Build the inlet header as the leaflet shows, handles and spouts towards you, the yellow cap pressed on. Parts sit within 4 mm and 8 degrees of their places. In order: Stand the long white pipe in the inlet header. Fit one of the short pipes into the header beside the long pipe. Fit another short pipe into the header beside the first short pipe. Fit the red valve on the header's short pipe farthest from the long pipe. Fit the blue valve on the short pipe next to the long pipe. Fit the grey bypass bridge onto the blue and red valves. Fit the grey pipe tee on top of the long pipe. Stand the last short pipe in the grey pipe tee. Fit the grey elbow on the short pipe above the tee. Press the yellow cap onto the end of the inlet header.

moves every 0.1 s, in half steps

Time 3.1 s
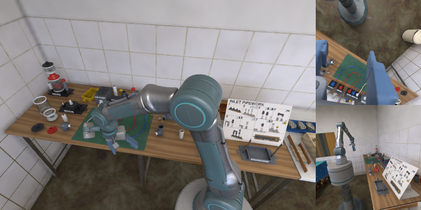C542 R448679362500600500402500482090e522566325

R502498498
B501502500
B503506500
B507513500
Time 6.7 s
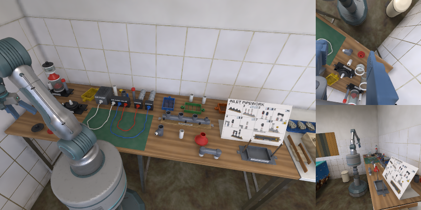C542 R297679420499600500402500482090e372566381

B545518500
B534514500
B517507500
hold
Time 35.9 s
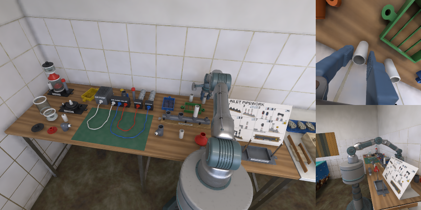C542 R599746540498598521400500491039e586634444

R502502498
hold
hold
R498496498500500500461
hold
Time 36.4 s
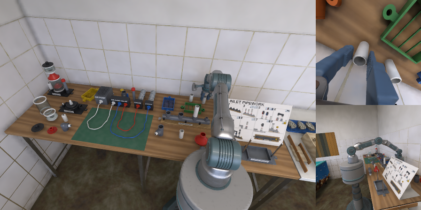C542 R599747540498598521400500491039e586635445

hold
R498496496
hold
hold
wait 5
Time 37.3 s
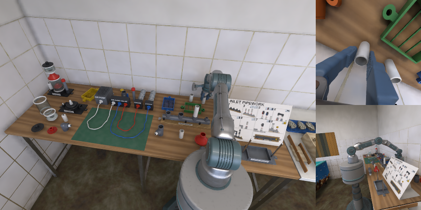C542 R599747540498598521400500491031e586635445

R498478496
R493456491500502500500
R475428473500510500500
R451418449500520500500
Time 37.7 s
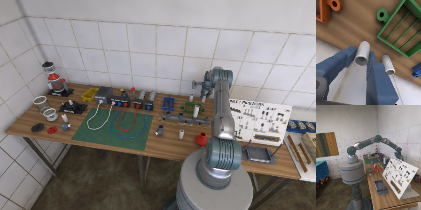C542 R597738537499598522400500495031e585627443

R427420428500528498500
R411432415498532500500
R405448409498536500500
R403456406498538500500
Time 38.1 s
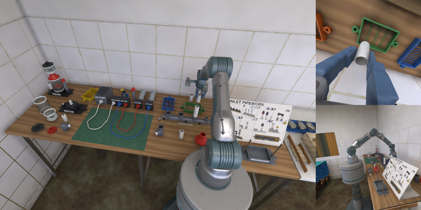C542 R580725521504598522402500518031e574604433

R402466402498538500500
R400470402498538500500
R398478401498540501500
R398484402498540501500
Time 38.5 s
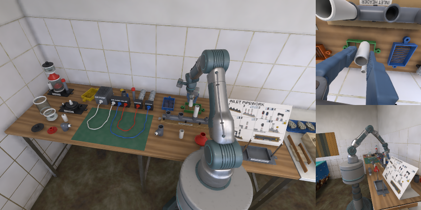C542 R562720505509598520409500541031e562590422

R401494405498538501500
R410502411498536501500
R432514433498526501500
R459522458498516501500
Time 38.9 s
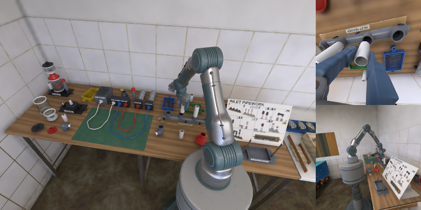C542 R544721487513598517421500562031e552585415

R483516480498508501500
R497506492
hold
hold
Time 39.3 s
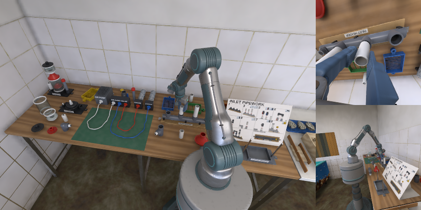C542 R542723485513598516423500564031e550586416

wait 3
R502498499
hold
hold
R502502503
R502506506503500500500
R502510506
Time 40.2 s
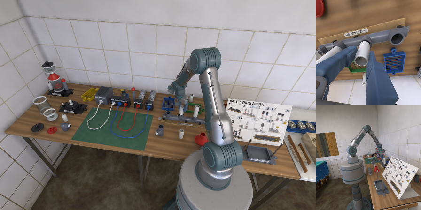C542 R543724486513598516423500564031e550587417

R500510500
R502518499501500502500
R502524499
R503532500501500502500
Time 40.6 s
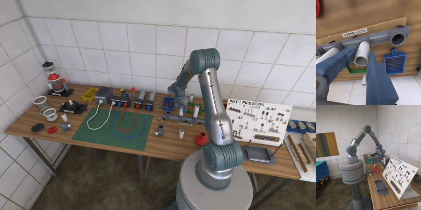C542 R543727486512598517423499564031e550588418

R501534502
R501534502
R503532503503500503500
R503526503
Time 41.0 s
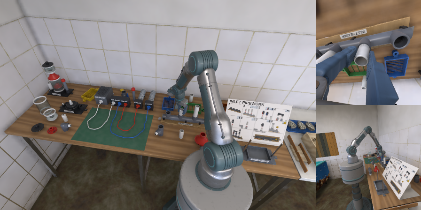C542 R543731486512598517423499564031e549591421

R503528503
hold
hold
R501512502501500502500
R500500500500500500500
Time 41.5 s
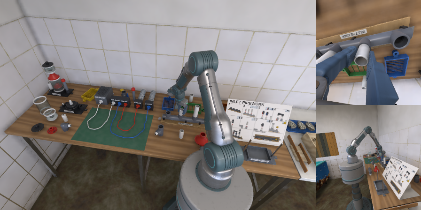C542 R543731486513598517423499564031e549591421

R502498499
R502498499500500500512
hold
hold
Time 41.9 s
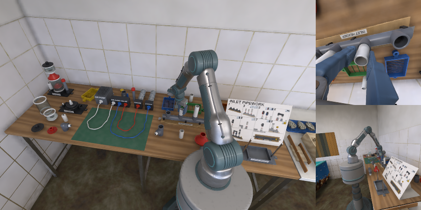C542 R543731487513598516423500564040e549591421

hold
R500498497
hold
hold
R497488500
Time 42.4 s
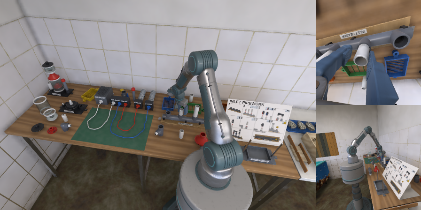C542 R543731487513598516423500564043e549591421

R497476503
R497452503
R500436503500498500500
R508440516500492500500
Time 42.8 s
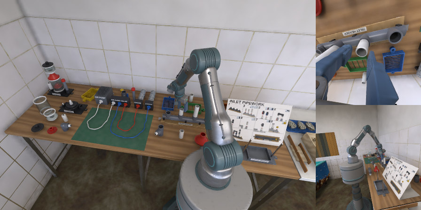C542 R542722488513598516423499563043e550587417

R521462539500484500504
R540486573500472500500
R552500601500462500509
R559506617500456500500
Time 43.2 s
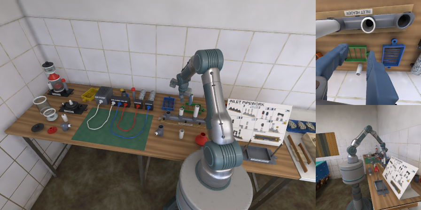C542 R550719504509598518411500546052e555589421

R559510618500454500500
R558512619501454502500
R559516617503456501500
R556520611502458499500
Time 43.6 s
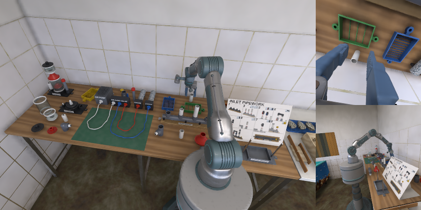C542 R560722525503598519402499520052e563604433

R551524602502460500500
R543528587502466500500
R536530572502472500500
R524530550504480500500
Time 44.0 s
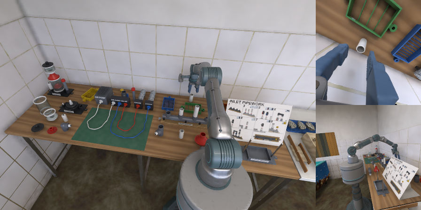C542 R570729544498598520400500494052e569624443

R513526529504488500500
R503514508
R500504500
hold
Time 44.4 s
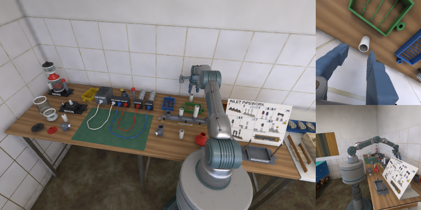C542 R571732547498598521400499491052e571630445

hold
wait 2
R496496496
hold
R496496496
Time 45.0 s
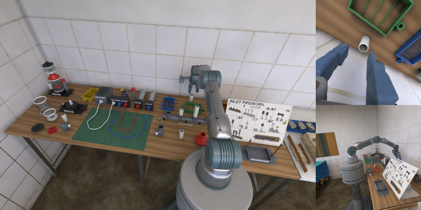C542 R571732547498598521400499491052e571630445

hold
hold
R496512498
R496530498498500498500
R496548498
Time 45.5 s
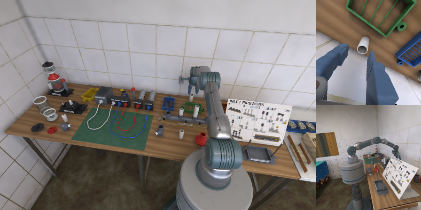C542 R571736547498598520400500491052e570633446

R498552498500500500493
R500548496
R500536496500500500487
R502522498
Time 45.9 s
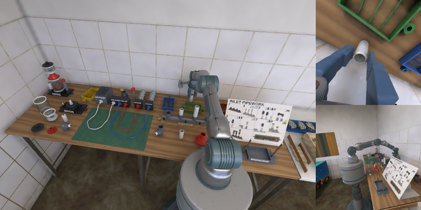C542 R571745547498598520400500491039e571639447

R504512498
R504502496
hold
hold
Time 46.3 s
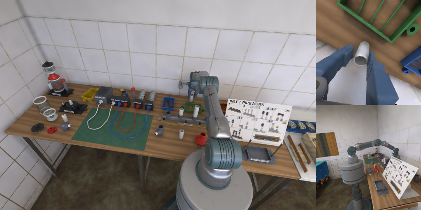C542 R572746547498598520400500491039e571641447

R498498496500500500461
hold
hold
hold
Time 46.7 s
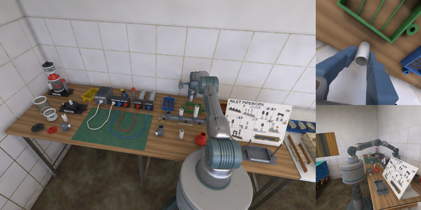C542 R572747547498598520400500491031e571641447

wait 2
R498482496
R495468491
R480452478502502500500
R462446460502504500500
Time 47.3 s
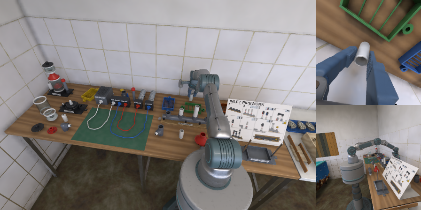C542 R571743546498598520400500491031e570635446

R443444440500508498500
R432446426498510498500
R422450416498510500500
R417452411500510500500
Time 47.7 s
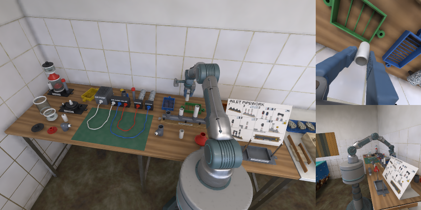C542 R558732533500598521400500498031e563615439

R416456408500510500500
R416460410498512500500
R417464411498512500500
R415468409498512500500
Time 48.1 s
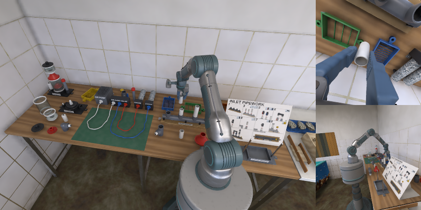C542 R541724515502598521400501506031e554599428

R415470409500512500500
R415474409500512500500
R417482412500510500500
R424492419498510500500
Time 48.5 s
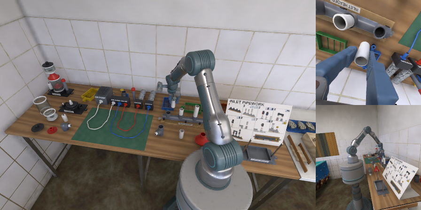C542 R524719497504598522401501514031e544589418

R445504440
R469514464498504502500
R490512483
R499504494
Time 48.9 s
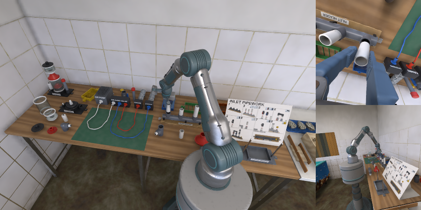C542 R516722489504598521401500517031e539588415

hold
hold
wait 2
R504498499
hold
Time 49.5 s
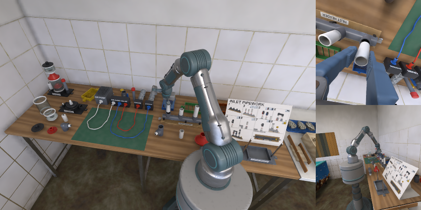C542 R516722489504598521401500517031e540588415

R504498499
hold
hold
R504506497
R504514497498500502500
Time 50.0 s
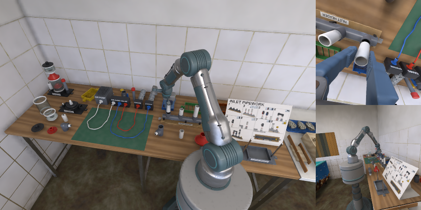C542 R516723489504598520401500517031e540588415

R504518497
R502514498
R502518498500500502500
R502524498
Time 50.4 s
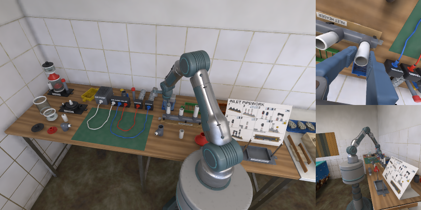C542 R516726489502598520401499517031e539590417

R502530500500500502500
R502534500
R502536500
R502534502500500502500
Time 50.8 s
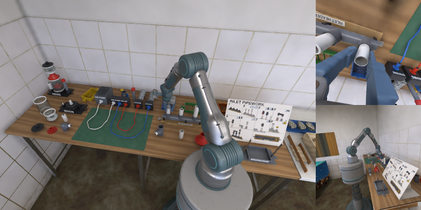C542 R516731489502598520401499517031e539593419

R502528502501500504500
R502526502
hold
hold
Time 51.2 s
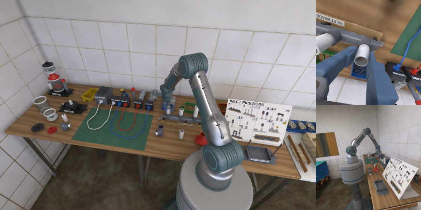C542 R516731489503598520402499517030e538594420

R502510500500500502500
R502498500500500500500
R502496498
R502498498500500500513
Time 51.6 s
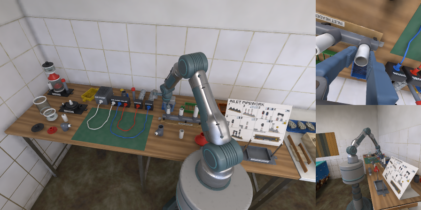C542 R516731489503598519402499518030e538594420

hold
hold
hold
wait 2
R498488498
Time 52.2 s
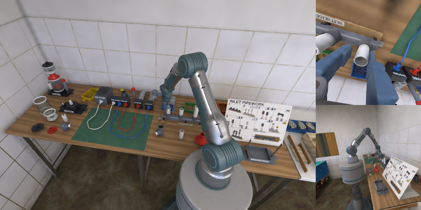C542 R516731489503598520402499518044e538594419

R496476499
R496452501
R502436500
R516434509500502500500
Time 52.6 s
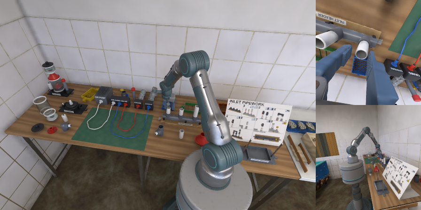C542 R516723489503598520402499518044e539589416

R538450522
R568470543502506500500
R596480558504508499503
R614488564504510499500
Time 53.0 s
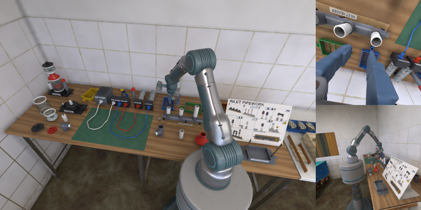C542 R524717495503598521402499520044e546587416

R619492563504510499506
R622496559504510499500
R623496556503510497503
R625498552505510497500
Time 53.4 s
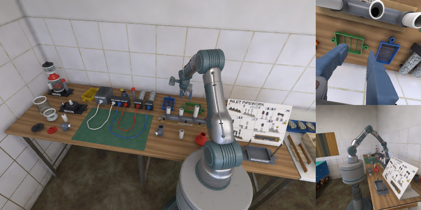C542 R551715509505597522404499527053e558590422

R626500548505510496504
R627502542506510498500
R629500537506510498503
R630502530505510496500
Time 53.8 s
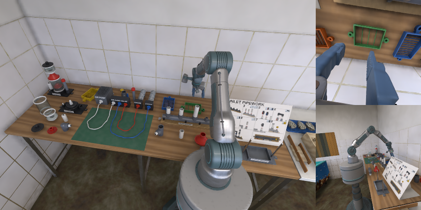C542 R577716518508597525406499534060e570595426

R630502526505510496500
R629506520503510497500
R631504516506510498500
R632506511506512498500
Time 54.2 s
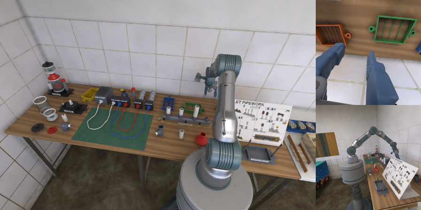C542 R603718523511596526408499540060e583600429

R633506506505512496500
R632508499503510497500
R631508495505510496500
R631508489505510497500
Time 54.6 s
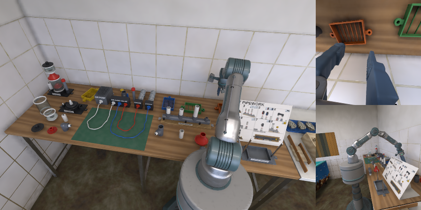C542 R627719524514595527411499546060e596605429

R631508484504510495500
R632510478504510495500
R629512476504510495500
R626514471503510498500
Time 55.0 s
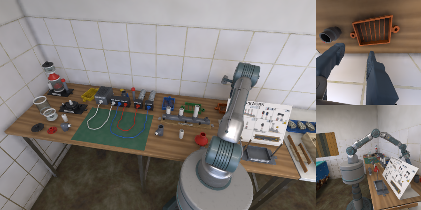C542 R654722521517594529415500552060e609612428

R625516467503510498500
R621520464503510498500
R610522464504508495500
R582522471502506496500
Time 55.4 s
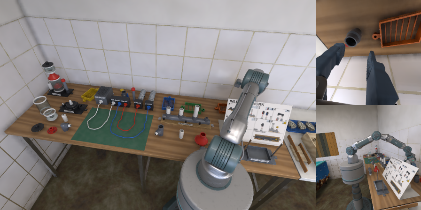C542 R681727514520593530419499558060e621620425

R549518480
R519510489502502499500
hold
hold
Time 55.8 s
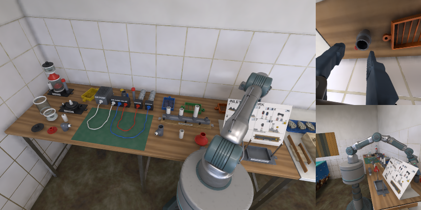C542 R688730512522593530419499559060e625623424

hold
hold
hold
hold
R493496497
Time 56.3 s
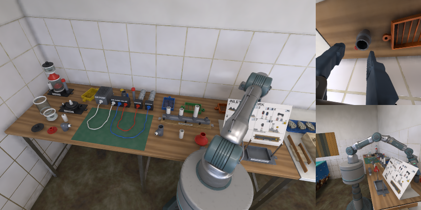C542 R688730512522593530420500559060e625623424

hold
hold
hold
R503514498499504498500
R507532500499506498495
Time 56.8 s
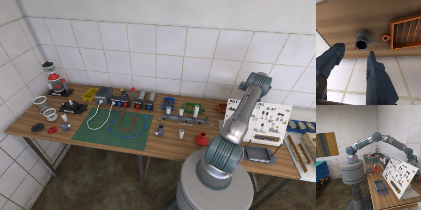C542 R688730512522593530420500560060e624623424

R506550501
R503548500500502500489
R501536494
R502518493
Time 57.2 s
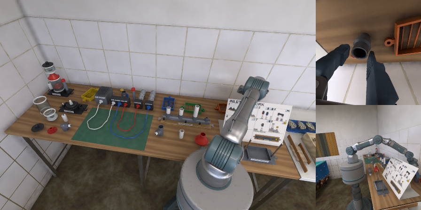C542 R689741512523593528421500562049e626631427

R502502493502500499500
R499498496
hold
R498496497500500500460
